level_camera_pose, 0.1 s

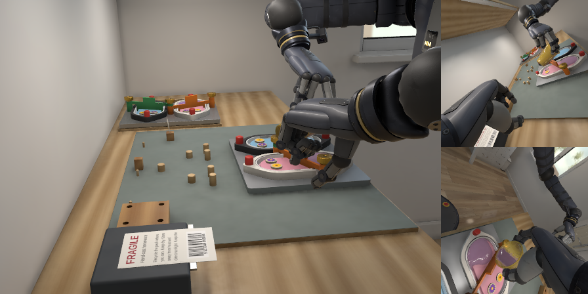R 169 224 798, -18 98 -13, 56 -1 -83, 54, tips 16 12 125, 23 81 126, 7 80 125, -10 43 56, -22 41 51. L 109 213 514, -23 91 34, 50 41 -76, 17, tips 15 -24 124, 15 -69 125, 6 -43 74, -10 -40 66, -21 -39 60. Base. Camera 360, -1 33 94, 100 3 0
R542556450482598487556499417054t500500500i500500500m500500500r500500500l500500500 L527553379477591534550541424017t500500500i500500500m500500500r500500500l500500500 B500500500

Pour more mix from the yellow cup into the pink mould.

R541555449496600497556499417039t499511499i499495500m500494499 Ll501500500
